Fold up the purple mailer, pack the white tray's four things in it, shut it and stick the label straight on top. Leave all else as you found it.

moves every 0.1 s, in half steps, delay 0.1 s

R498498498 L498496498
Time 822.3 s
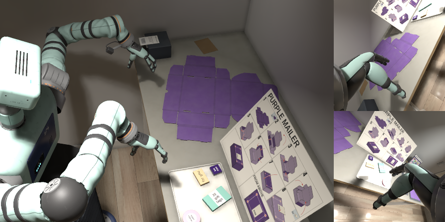C548 R483722397500600500598500482081t513490603i518589604m503590605e445661329 L471733510500600500402500518081t513510603i518411604m503411605e385717538

R496498499502500500500
R493502505505500503500
R487508514514502509500e506510501 L496496499
R480514526523504517500e508514493
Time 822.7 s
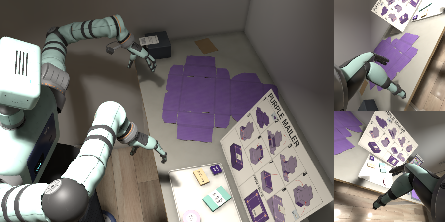C548 R482723398498600503598503482081t513490603i518589604m503590605e445662329 L471733510500600500402500518081t513510603i518411604m503411605e385717538

R472518537534504524500e512524492
R461520547542508531500e514530484
R453516558553512540500e515536487
R449504569563518548500e516544481
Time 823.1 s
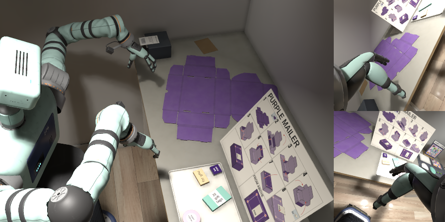C548 R474727410475590536593533481081t513490603i518589604m503590605e448668326 L471733510500600500402500518081t513510603i518411604m503411605e385717538

R445486576572526558500e517550479
R449466579577534569500e516554475
R460442575583542581500e514562472
R478416565589550592500e512572470
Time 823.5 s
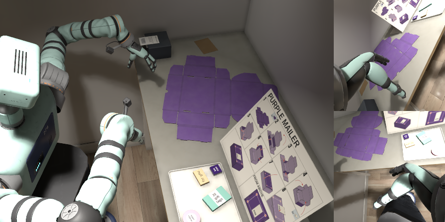C548 R464721427458547577566574491081t513490603i518589604m503590605e450676323 L471733510500600500402500518081t513510603i518411604m503411605e385717538

R506396548590556605500e509572469
R538388524590558615500e506576473
R563398501589560623500e505584477
R582424480585558630500e504586482
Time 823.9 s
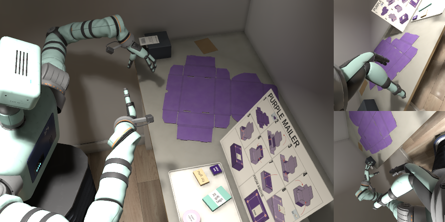C548 R469697437495463593498593537081t513490603i518589604m503590605e452690317 L471733510500600500402500518081t513510603i518411604m503411605e385717538

R595456465582554634500e502586490
R608482451581554631500e502584500
R616500435579556627500
R618514417583558620500e499578514
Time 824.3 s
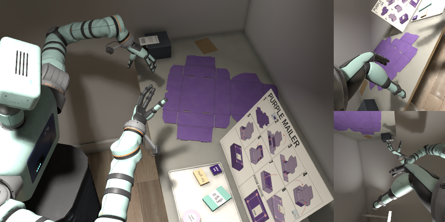C548 R494689427575454548460526588081t513490603i518589604m503590605e453706315 L471733510500600500402500518081t513510603i518411604m503411605e385717538

R609532402587560612500e496574518
R591552397586560604500e494570521
R569572394584562595500e491568523
R549586396579562588500e489566522
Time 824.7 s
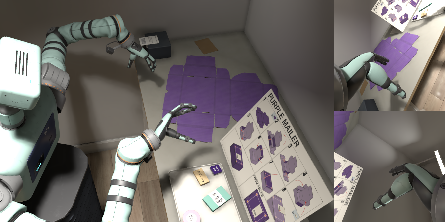C548 R518700405598519497512451586081t513490603i518589604m503590605e452721318 L471733510500600500402500518081t513510603i518411604m503411605e385717538

R527594403573562579500e490560520
R508596412565562571500e488554520
R493592419556560563500e485552521
R482584429548556555500e484546519
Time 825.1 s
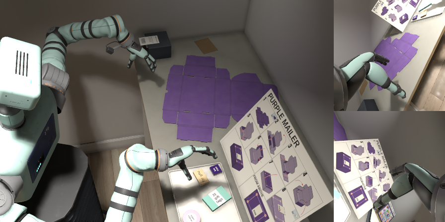C548 R522723384565574484574443535081t513490603i518589604m503590605e449734321 L471733510500600500402500518081t513510603i518411604m503411605e385717538

R476576438539550547500e484542517
R473566445530546541500e486536518
R471554453523540536500e488530516
R474544460517534528500e489524514
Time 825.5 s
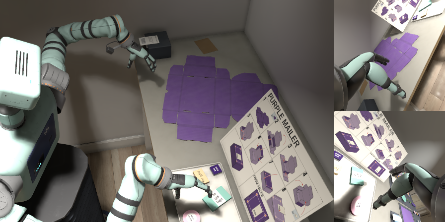C548 R515741370528596492595471488081t513490603i518589604m503590605e445745325 L471733510500600500402500518081t513510603i518411604m503411605e385717538

R478534467512528521500e490520510
R483524476509522516500e492514509
R487516483506514511500
R492508490503508505500
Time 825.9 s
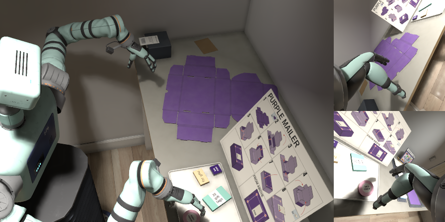C548 R511748365514599496594485470081t513490603i518589604m503590605e443749327 L471733510500600500402500518081t513510603i518411604m503411605e385717538

R495502495
hold
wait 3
R496496499
R495494497
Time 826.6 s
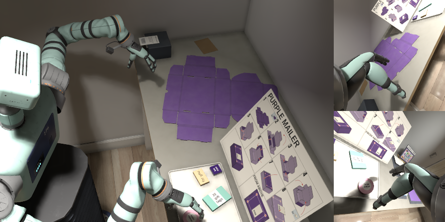C548 R511748364514599496594486469081t513490603i518589604m503590605e442749327 L471733510500600500402500518081t513510603i518411604m503411605e385717538

hold
hold
hold
L500498498
L504502501498500500500
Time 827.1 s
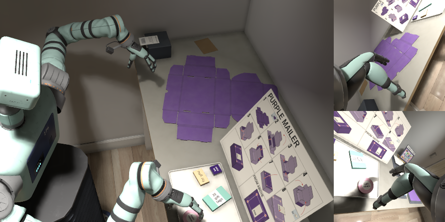C548 R511748364514599496594486469081t513490603i518589604m503590605e442749327 L472733510500600500402500518081t513510603i518411604m503411605e385717538

L512506502495498497500e517524497
L522512505491498496500e528540496
L532518503488498498500e534548495
L543524499486498497500e547552491
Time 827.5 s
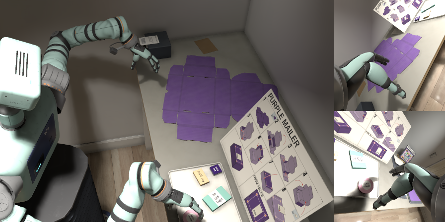C548 R511748364514599496594486469081t513490603i518589604m503590605e442750327 L476736511501600495401502517081t513510603i518411604m503411605e388722538

L553532491484500497500e556558487
L564538479484504499500e569562482
L575538465484506499500e585564473
L585538446486510499500e597560465
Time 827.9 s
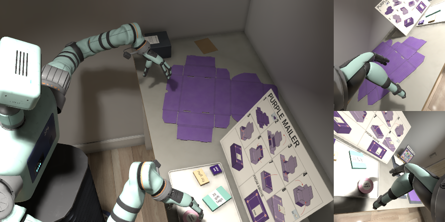C548 R511748364514599496594486469081t513490603i518589604m503590605e442750327 L489744508502598482402505518081t513510603i518411604m503411605e400734535

L591534427488514499500e610552456
L595526408492518500500e617540447
L595516391496522501500e623526440
L589504380502526500500e622510434
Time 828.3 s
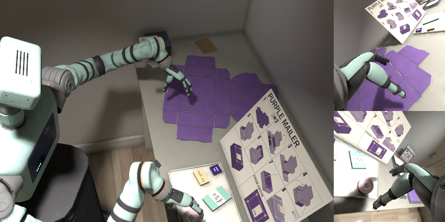C548 R511748364514599496594486469081t513490603i518589604m503590605e442750327 L512752488496597475405505532081t513510603i518411604m503411605e429746523

L582490374507526497500e617496429
L574478374511526494500
L561470378514524493500
R496496499 L550464390516522491500
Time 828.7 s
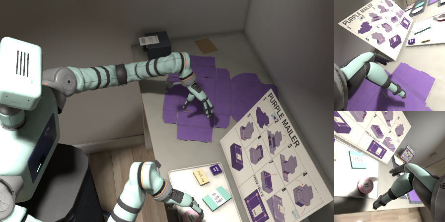C548 R511748364514599496594486469081t513490603i518589604m503590605e442750327 L529749461493598484413503550081t513510603i518411604m503411605e453742508

L539462404516518491500e570458439
L529462420516516491500e555456450
L521466437514512491500e544464456
L514474454512508492500e530474465
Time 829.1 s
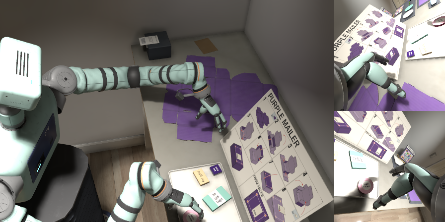C548 R511748364514599496594486469081t513490603i518589604m503590605e442750327 L537742444498600497420500560081t513510603i518411604m503411605e466733497

L506480473507506495500
L501488488
hold
hold
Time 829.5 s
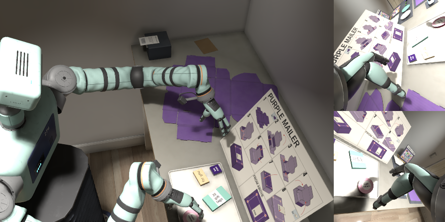C548 R511748364514599496594486469081t513490603i518589604m503590605e442750327 L538740440499600500422499562081t513510603i518411604m503411605e468730494

hold
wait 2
L496494497
L495492497
hold
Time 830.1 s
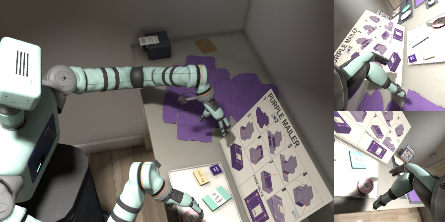C548 R511748364514599496594486469081t513490603i518589604m503590605e442750327 L538740440500600500422500562081t513510603i518411604m503411605e468730494

hold
hold
B501502502
B504510510
B508523522
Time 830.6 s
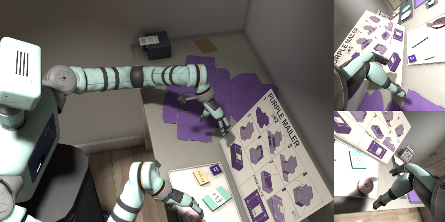C548 R511748365514599496594486469081t513490603i518589604m503590605e442750328 L538740441500600500422500562081t513510603i518411604m503411605e468730495

B512535533
R504498517498500501500 L504504517 B515545542
R501496513 B517552550
B518557554
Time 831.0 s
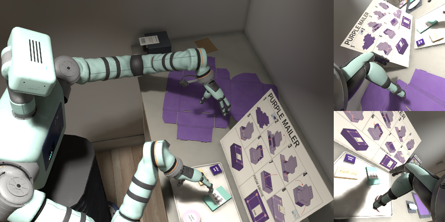C548 R524748396513599497597486480081t513490603i518589604m503590605e462749357 L542740475499600500415500553081t513510603i518411604m503411605e465730525

B519558556
B518557555
B517553551
B515545543
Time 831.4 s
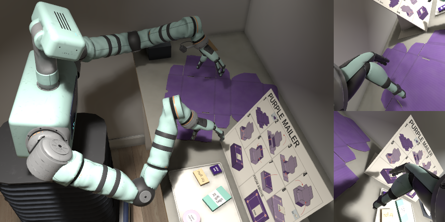C548 R534748440514599499599486494081t513490603i518589604m503590605e477750386 L540740520500600500408500540081t513510603i518411604m503411605e459730554

B512535534
B508524524
B504512512
hold
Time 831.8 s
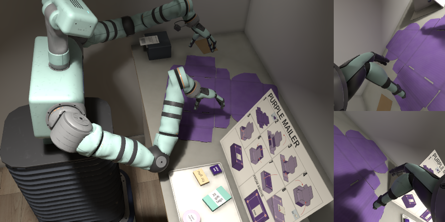C548 R537748473514599500599486505081t513490603i518589604m503590605e487750412 L535740553500600499404500530081t513510603i518411604m503411605e451730577

hold
hold
hold
hold
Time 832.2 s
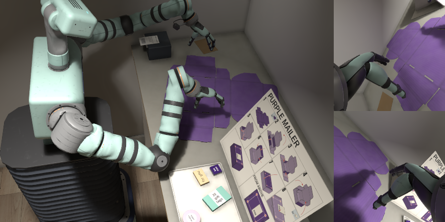C548 R537748472514599501599486506081t513490603i518589604m503590605e487750414 L534740553500600500404500529081t513510603i518411604m503411605e450730578

hold
hold
hold
E496504
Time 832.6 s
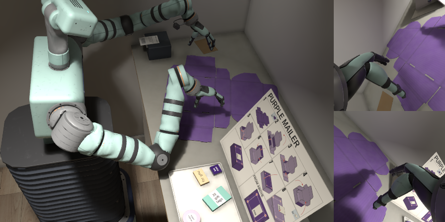C548 R537748473514599501599486506081t513490603i518589604m503590605e487750414 L534740554500600500404500529081t513510603i518411604m503411605e450730578

E476523
E447550
E423572
E418577
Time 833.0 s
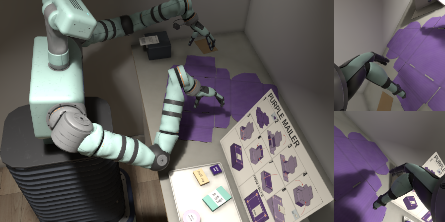C548 R537748473514599501599486506081t513490603i518589604m503590605e487750414 L534740554500600500404500529081t513510603i518411604m503411605e450730578

E437559
hold
hold
hold
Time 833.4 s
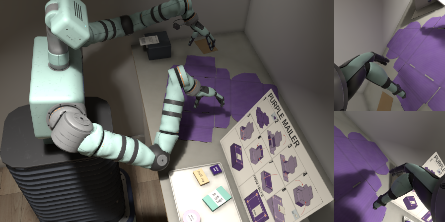C548 R537748473514599501599486506081t513490603i518589604m503590605e487750414 L534740554500600500404500529081t513510603i518411604m503411605e450730578

hold
hold
hold
R503502496500500502500 L503500496
R530524493499500514500 L530512493501500504500
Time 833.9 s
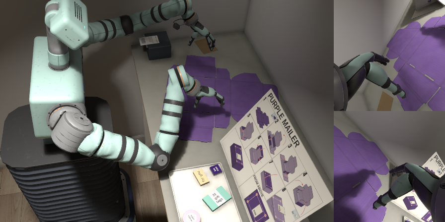C548 R537748473514599501599486506081t513490603i518589604m503590605e487749413 L535740554500600500404500529081t513510603i518411604m503411605e450730578

R559550489499500526500 L561526489502500509500
R574562488500500531500 L576534486504500509500
R572560485501500529500 L576538484505500507500
R543534490501500516500 L568542486505500507500
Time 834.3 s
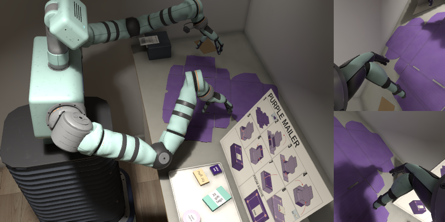C548 R548758472497600500600503506081t513490603i518589604m503590605e490745413 L546745553494600501405494529081t513510603i518411604m503411605e459728570

L560546487505498505500
L549554489
L538560491502500498500
L519540496
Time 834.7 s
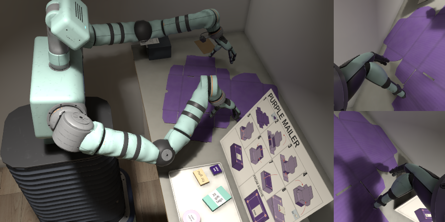C548 R553762471490599500599510506081t513490603i518589604m503590605e491743414 L560757550489599503405489528081t513510603i518411604m503410605e470721555

L504512499
hold
hold
L493496497
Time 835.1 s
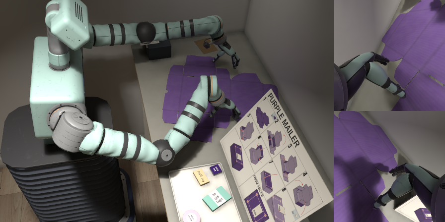C548 R553762471490599500599510506081t513490603i518589604m503590605e491743414 L563762550490599503405489529081t513510603i518411604m503411605e473719550

hold
hold
hold
R498496502
hold
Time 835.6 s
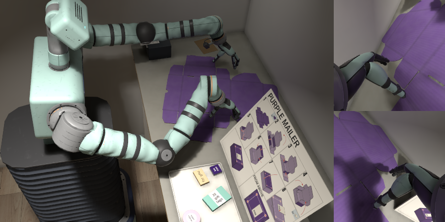C548 R553762471490599500599510506081t513490603i518589604m503590605e491743414 L563762550490599503405489529081t513510603i518411604m503411605e473719550

hold
hold
R496520497 L494520499
R498542498 L494540499
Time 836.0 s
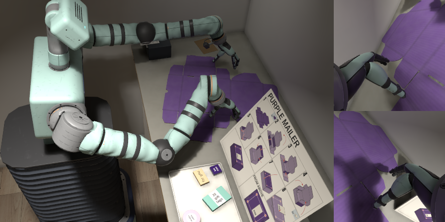C548 R553764471490599500599510506081t513490603i518589604m503590605e491743414 L563764550490599503405489529081t513510603i518411604m503410605e473720549

R498536498 L494534497
R498520498 L494518497
R494512499 L492510499
R492508500 L488508498
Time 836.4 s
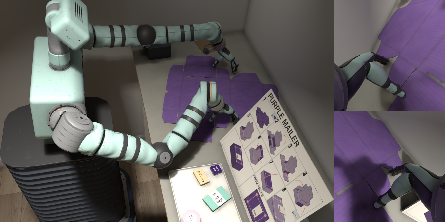C548 R553771471490599500599510506081t513490603i518589604m503590605e490746413 L563771550490599503405489529081t513510603i518411604m503410605e473721547

R485504501 L482504499
R482502501 L474502499
R489500494500494502500 L466500496500494502500
R496500487500488502500m500496501 L461500491500488502500m501503501
